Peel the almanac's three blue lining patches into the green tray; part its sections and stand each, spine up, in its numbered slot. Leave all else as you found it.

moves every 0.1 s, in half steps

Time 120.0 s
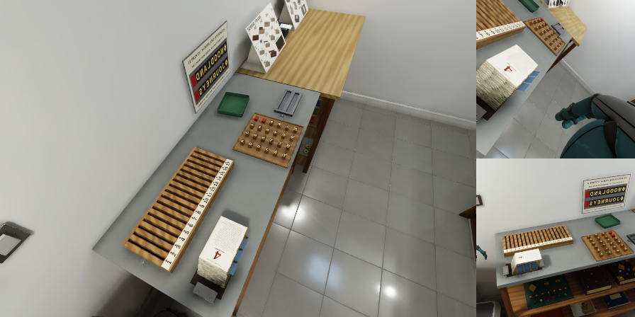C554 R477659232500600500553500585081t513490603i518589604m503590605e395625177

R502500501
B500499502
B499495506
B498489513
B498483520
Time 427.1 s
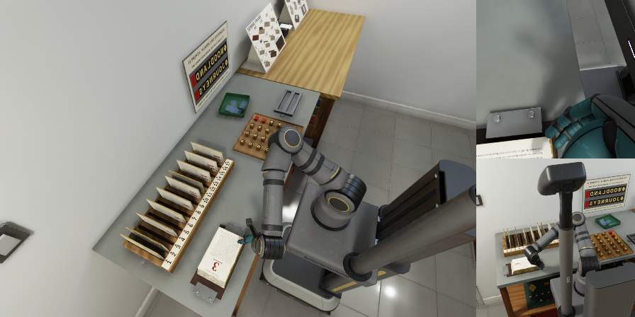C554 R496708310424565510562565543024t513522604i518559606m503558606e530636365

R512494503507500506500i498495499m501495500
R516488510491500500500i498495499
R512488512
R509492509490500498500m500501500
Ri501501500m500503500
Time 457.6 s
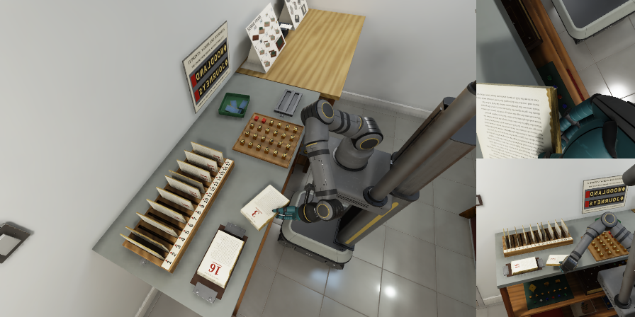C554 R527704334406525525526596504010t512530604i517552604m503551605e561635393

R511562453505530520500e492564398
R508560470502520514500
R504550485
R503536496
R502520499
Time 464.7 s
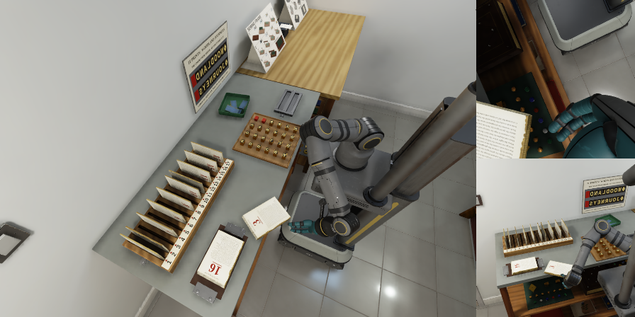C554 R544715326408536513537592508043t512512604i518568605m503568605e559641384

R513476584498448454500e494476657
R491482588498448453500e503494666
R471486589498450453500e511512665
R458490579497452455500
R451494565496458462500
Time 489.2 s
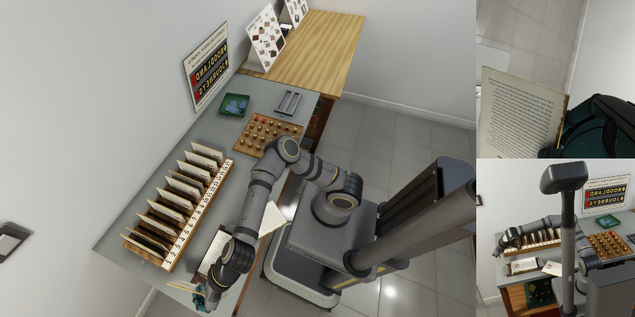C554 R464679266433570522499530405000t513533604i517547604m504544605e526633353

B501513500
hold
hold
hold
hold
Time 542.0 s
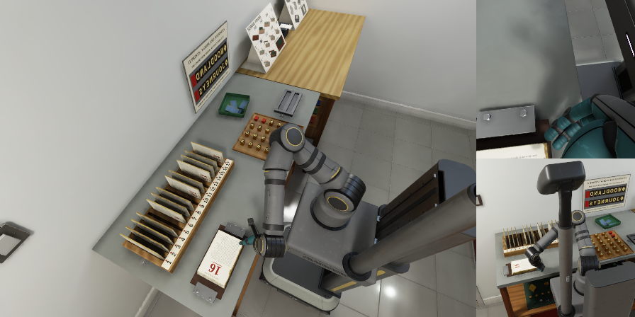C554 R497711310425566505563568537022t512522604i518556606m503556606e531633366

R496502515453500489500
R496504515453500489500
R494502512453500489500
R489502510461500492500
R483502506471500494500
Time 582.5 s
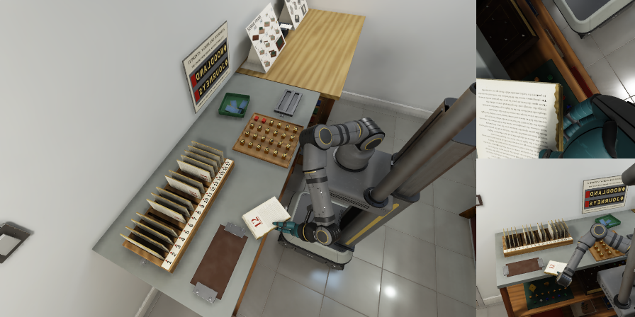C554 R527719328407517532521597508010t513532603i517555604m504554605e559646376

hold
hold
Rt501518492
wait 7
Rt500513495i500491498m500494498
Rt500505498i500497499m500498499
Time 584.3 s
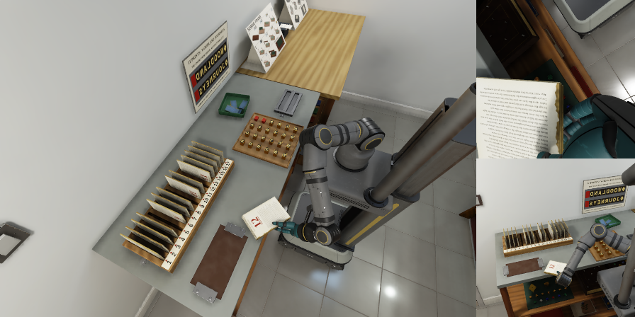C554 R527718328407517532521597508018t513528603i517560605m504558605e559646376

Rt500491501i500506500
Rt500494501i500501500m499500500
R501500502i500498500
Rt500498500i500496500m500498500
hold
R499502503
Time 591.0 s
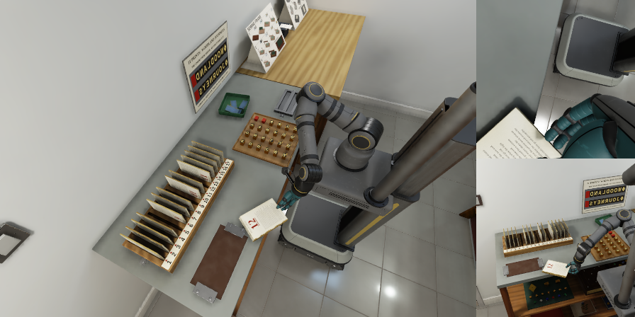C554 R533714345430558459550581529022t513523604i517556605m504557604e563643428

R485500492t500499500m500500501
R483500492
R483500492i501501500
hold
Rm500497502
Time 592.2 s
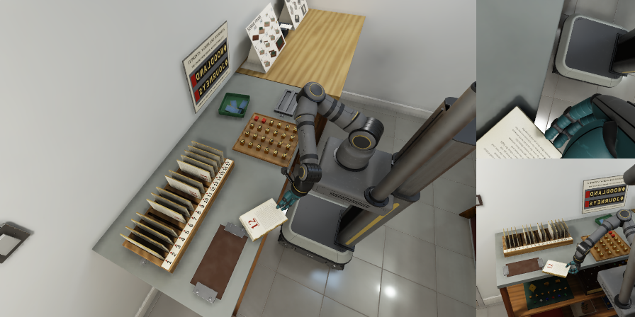C554 R533714345431559458550581530023t513522604i518557605m504559605e563643428

R475502485503502505500
R476502482510502511500i499498500m500493501
R478504482518502516500i500498500m500492501
R478504482523502520500
R478504482525500521500
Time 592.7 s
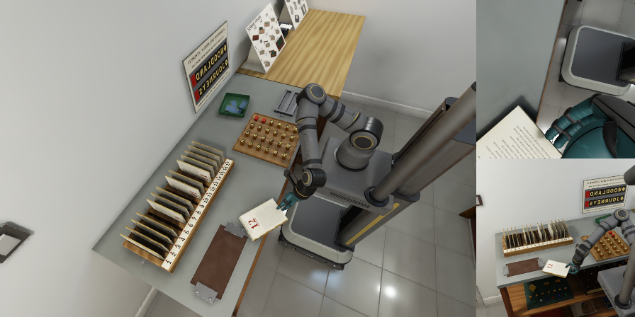C554 R534714344427559465546580539023t513522604i517557606m503558605e561641422

R477502480524500522500i500497499m501492500
R477502480524500522500m501491500
R477504480524500522500
R477504480526500523500
R477506480529500524500
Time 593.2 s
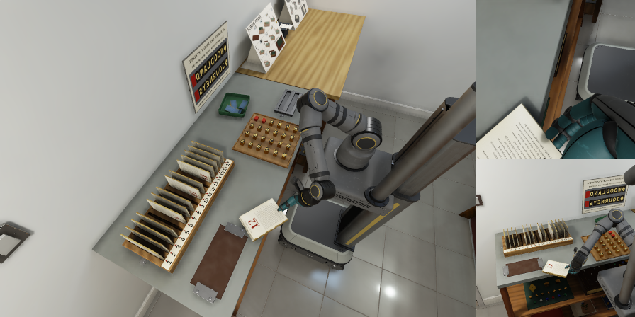C554 R534714343421556476537576554024t513522604i518559605m503558606e559637410

R481506478532500525500i500495500m500490499
R482504480529500524500e491508425
R480502481523500520500m500490499
Ri500493498
Rm500490498
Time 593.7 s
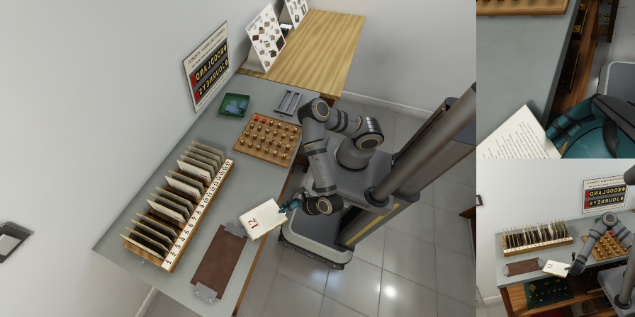C554 R535714342415551486530568567024t513522604i518559606m503558606e558637397

R475502489i500492498
Ri500491498
Rm501490498
R477502489499498507500
R478502486508498512500i500490498
R479504483517498517500i500490498
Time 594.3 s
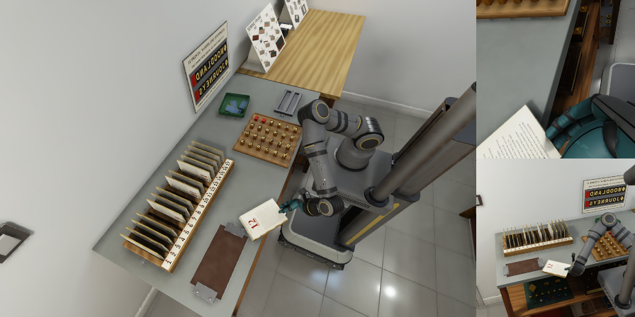C554 R535714342414550487529567569023t513522604i518559606m504557605e558638396

R479504483525498521500i500489498m500490498
R480506481526498523500
R479504483520498519500i500488497
hold
Ri500499500
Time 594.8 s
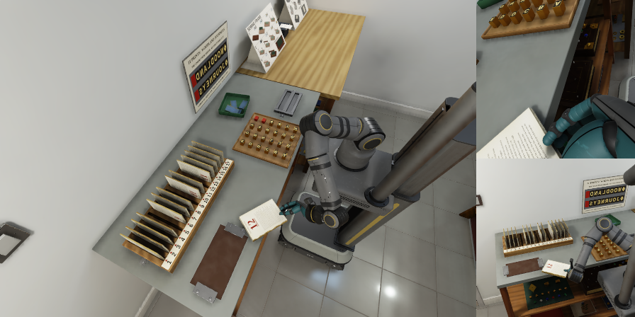C554 R535715341410543494523558578019t513522604i518548603m503559605e558640386

Ri500507502
Ri500508502m501487498
hold
R482502495495498503500
R489500501492498502500
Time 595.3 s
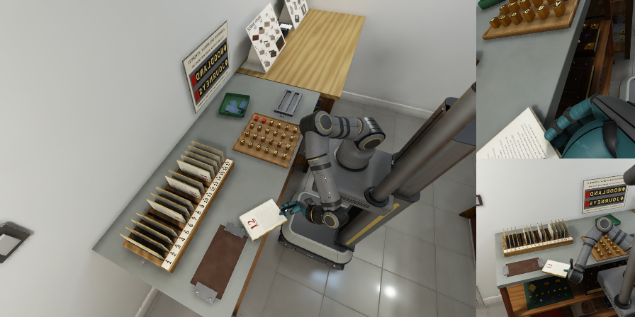C554 R535715341410543494523558578023t513522604i518556605m504559605e559640385

R494500505486498498500m500486497
R496498511477498493500m500486497
R497496512470498488500
R500496513466498485500m500491498
R500498515466500483500m500495499
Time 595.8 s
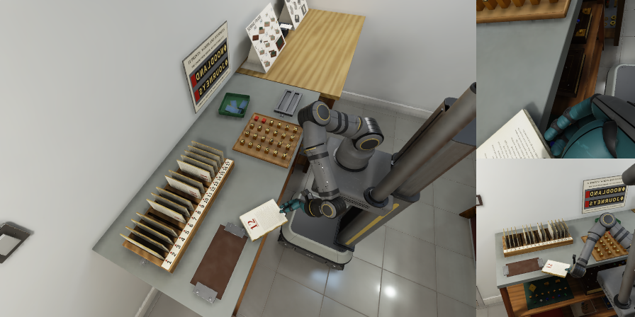C554 R536715342414548486527568568017t513522604i518556605m504547603e558637394

R500498513465500481500m500499500e502496581
R499498516465500481500m500504501
R499498516464500479500m500509502
R498500514465500481500m500509502
R499500512467500480500
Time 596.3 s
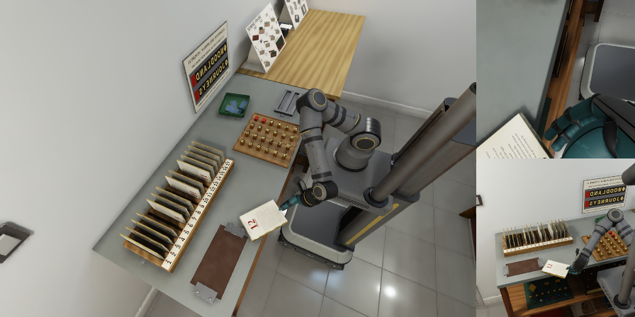C554 R536715345420555474537578550021t513522604i518556605m504554605e560637410

R496500511469500481500
R495500509470498483500
R494502507470500483500
R493504503467502482500
R492502502473504484500
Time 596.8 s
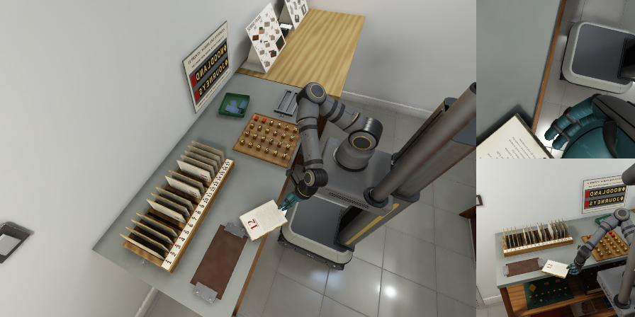C554 R535716345427557462547582533021t513522604i518556605m504556605e562640424

R494502501
R494500501
R495500498
R492500497
R489500496
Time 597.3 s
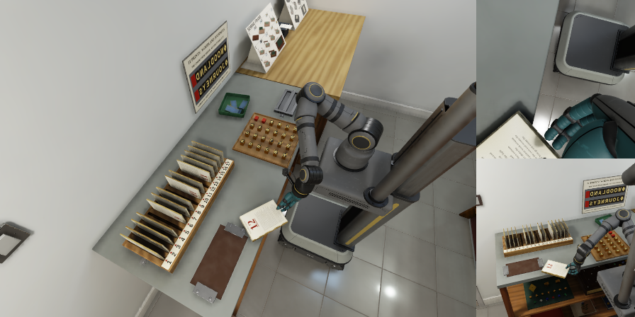C554 R533716344429558460550582528021t513522604i518556605m504556605e563642427

R489498496
R489498496
R487498495m499500500
R483498492
R483498492
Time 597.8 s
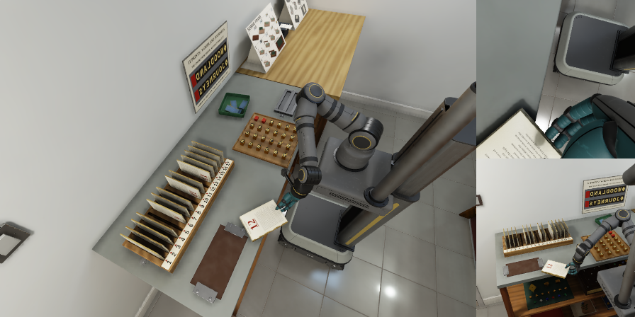C554 R533716344429558460551581529024t513522604i518558606m503558605e562642426

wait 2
Ri499496499m500497500
Rm500496500
Ri500495499m501495500
R484502494
R481502493i500494499m501494500e495510498
R478500490
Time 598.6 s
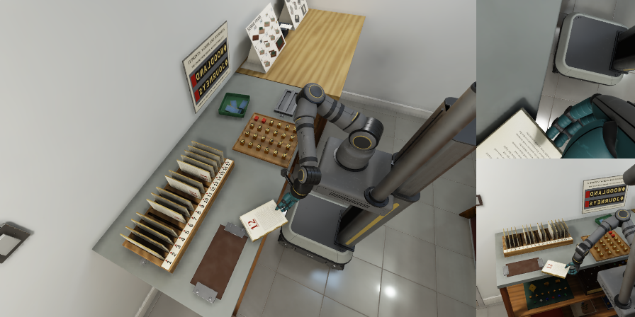C554 R532716344430559460551581529024t513522604i518559605m504559605e562643426

R479500488506500508500i500493499m500494500
R480498485515500513500m500493500
R482498484521500517500
R481498482525500519500i500492499m500492500
R481500482525500519500
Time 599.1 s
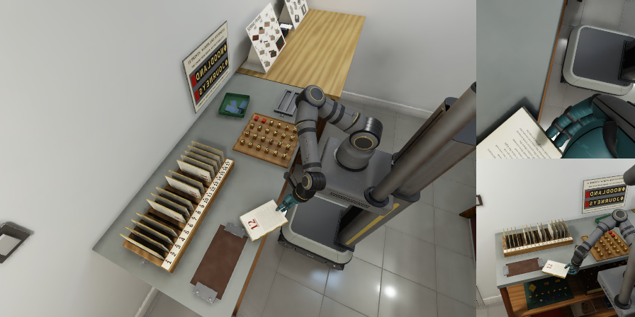C554 R533715343426559467546580539025t513522604i518560606m504559605e560641420

R481500482525500521500i499491499m500491500
R481500482525500521500i499490498
R481500482525500521500i499489498m500491500
R483502482528500522500
R482502480532500525500i500488497m500491499
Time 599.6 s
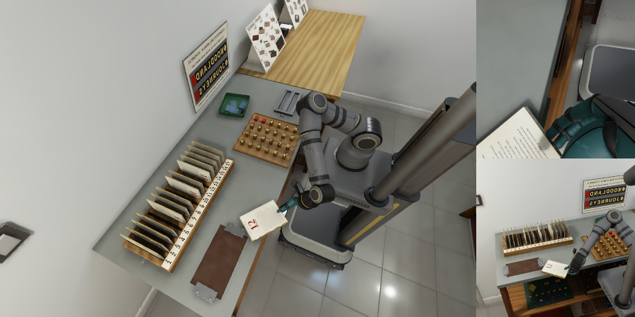C554 R534716342420556478537575555024t513522604i517559606m503558605e559638407

R482502480532500525500
R480500481529500524500i500488497m500491500
Ri500488497
Rm501493500
Ri501487497m501493500
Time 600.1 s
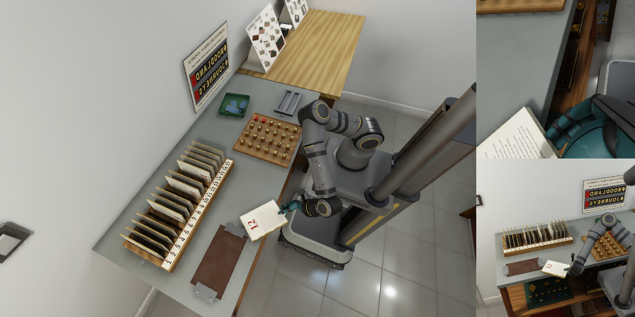C554 R534716341415551487531568566023t513522604i517558606m503556605e558638396

R475500489499498507500m501493500
hold
Ri500487496
R476502487504498509500i499487496m500494500
R475504485513498514500m499494501
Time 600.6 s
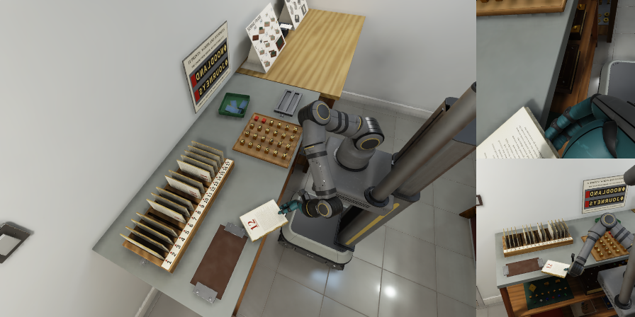C554 R534716341414550488530568567022t513522604i518557606m504555604e558638395

R476506482522498518500i499487496m499495501
R478506482528498522500
R478506482525498521500m500493500
Ri500493498
Ri500494499m501490498
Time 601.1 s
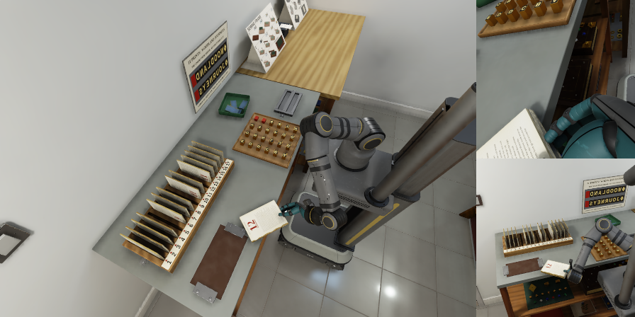C554 R535716340410543496524558578022t513522604i518552604m503561607e559640384

Ri500495499m501489497
Ri500495499m501488497
Rt499500500i500495499m500487496
R476500491i500496499
R477500493489498501500i500496500m500486496e495502518
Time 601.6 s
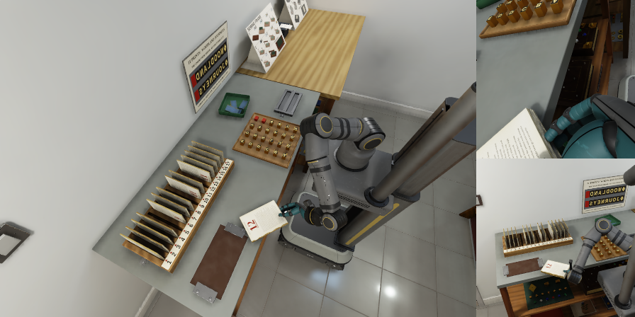C554 R534717340410543496524558578023t513522604i518554605m503560606e559641384

R479498497480498496500i500496500m501486496
R478498501473498490500i500496500m501485496
R481496502471498489500i500496499m501485496
R482496504470498488500m501485496
R484496503470498488500
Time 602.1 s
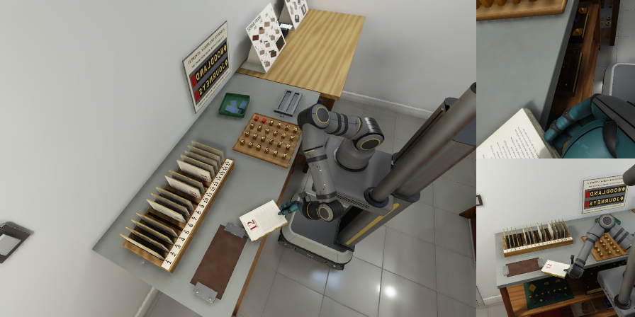C554 R534716341414550489530567568021t512522604i518554605m504557605e558639392

R485498505470498488500i499498499m500487496
R487498506468498488500
R491500509465498486500i499500500
R495498513461498483500i500502501
R500498518458500480500i500502501m501492498
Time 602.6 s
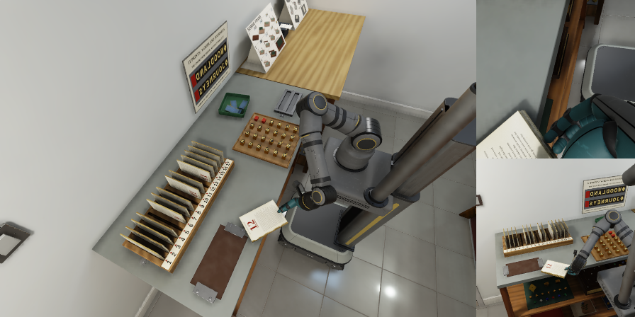C554 R534717343420555476538577552017t512522604i517554605m503549603e559637406

R507494521459500479500i500503500m501495499e517512602
R512488521462500480500i500502500m500499500
R516480521468500484500m500505502
R512482516478500490500m500509503
Rm500509502
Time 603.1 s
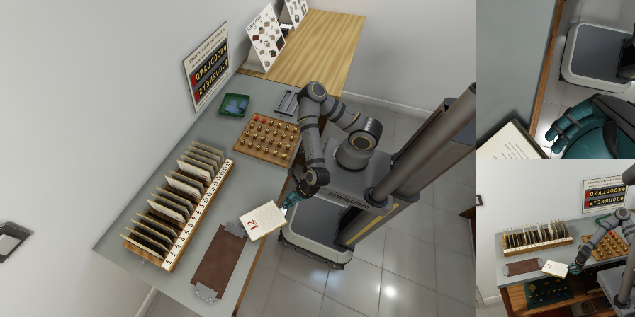C554 R536714346426557464547582534019t512522604i517556605m504552604e563639424

Rm500506501
R501498502
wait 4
R501500502
R501502502
hold
hold
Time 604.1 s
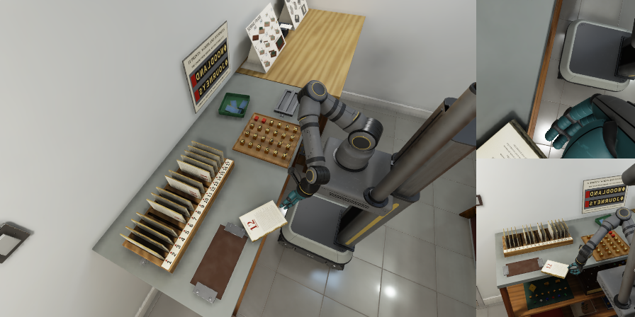C554 R537714346426557464547582533022t512522604i517556605m504556605e563639425

hold
hold
R507484506
R510472511501500497500
R491470518501508488500
R461478525503516479500
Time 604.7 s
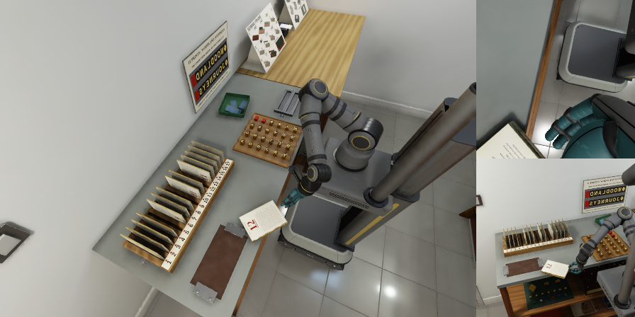C554 R538711347427558464548581533022t512522604i517556605m504556605e565638427

R438486522506522471500
R429492518505522469500
R428496511505522469500
R429498509505522469500
R428500507506522471500
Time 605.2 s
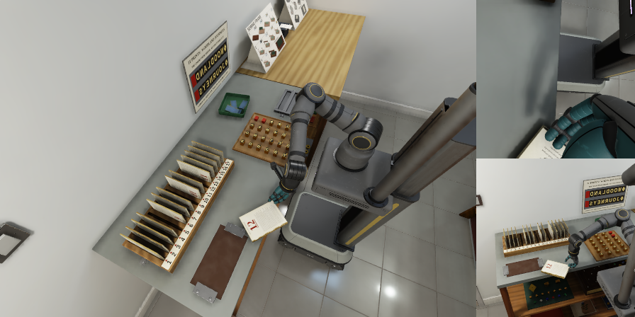C554 R525710351436574477568568527022t512522604i517556605m504556605e562642424

R427500503506522471500
R428502501506522471500
R427502499506522471500
R430508497506522471500
R436512495505520473500
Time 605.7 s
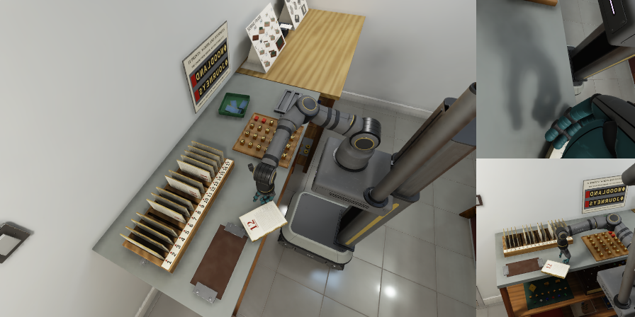C554 R510711351451587489585550518022t512522604i517556605m504556605e555649413

R453516493503516479500
R474516492502510486500
R494510487501506493500
R506504480
R511500477
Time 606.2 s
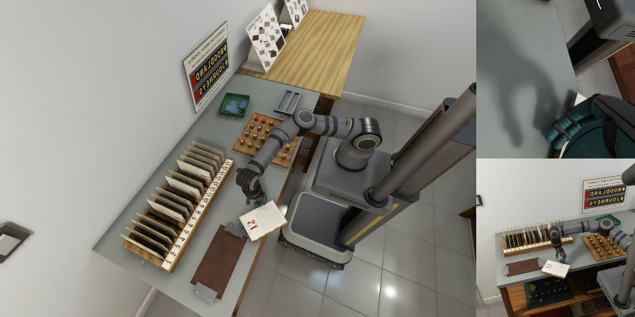C554 R505714349460592494591540513022t512522604i517556605m504556605e553654403

R511498477
R510498484
hold
hold
hold
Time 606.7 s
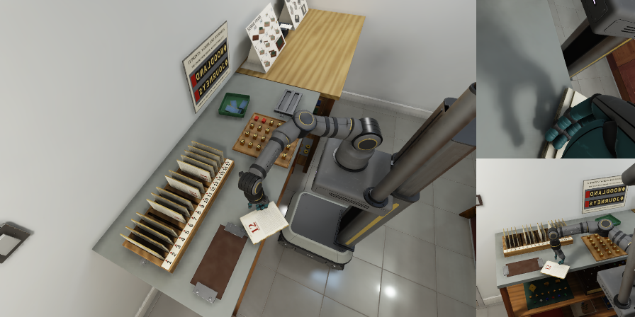C554 R507714346460591494591540512022t512522604i517556605m504556605e552654402

hold
R503498496
R507498488
R515498475
R520498467
R520490471500502504500e499500489
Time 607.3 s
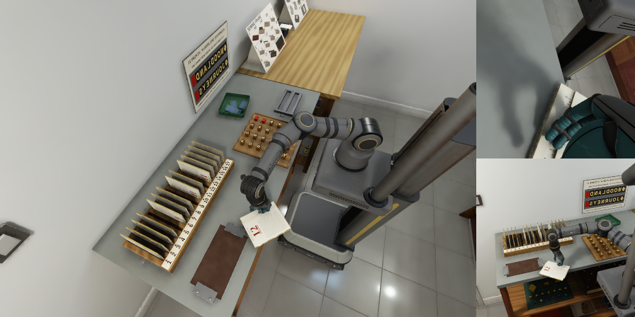C554 R509714342460591494591541512022t512522604i517556605m504556605e552654400

R519480475501506511500
R536468463502518528500
R553462442503530545500
R572466422505538557500
R580474412505540562500
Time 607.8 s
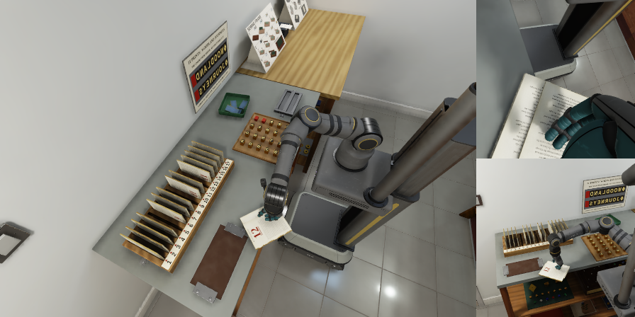C554 R517708332438579505579562500022t512522604i517556605m504556605e554647399

R581484405503540563500
R577490405502540561500e530464400
R566496414502534552500
R550498432502528541500
R531500457
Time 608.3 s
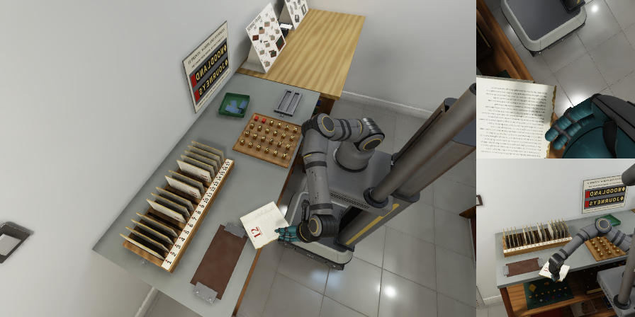C554 R530706315418551524549586487022t512522604i517556605m504556605e560639381

hold
hold
hold
R499498503498500501500
hold
hold
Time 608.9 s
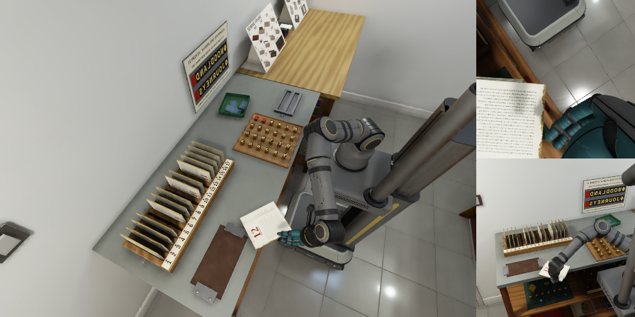C554 R531706313416549525546587485022t512522604i517556605m504556605e561639378

R499498503500500500500
hold
R501502502
R502512499501490502500
R504522494501480502500
R503532492501470502500
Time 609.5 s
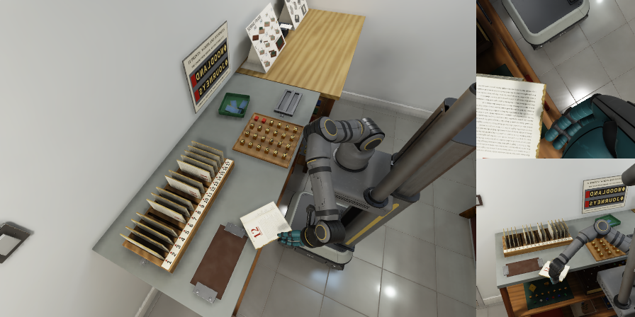C554 R531708312415548521547588488022t512522604i517556605m504556605e561640378

R504536489501468502500
R502546495501476502500
R500552500
R493546514
R485532529
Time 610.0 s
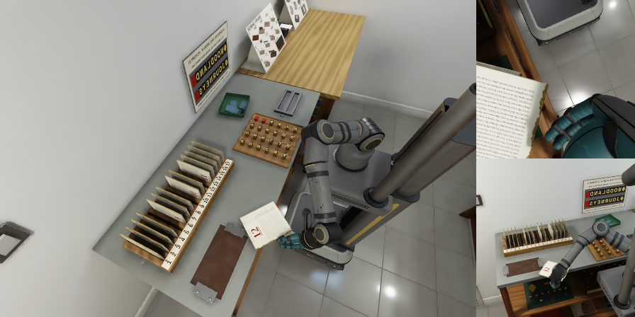C554 R531717311412547510547588495022t512522604i517556605m504556605e560642378

R479516541
R478506543t500503500i501498500m500498500
R485498534t500506500i501496500m500496500
R491492519i500496500
Rt500505500i500496500m500496500
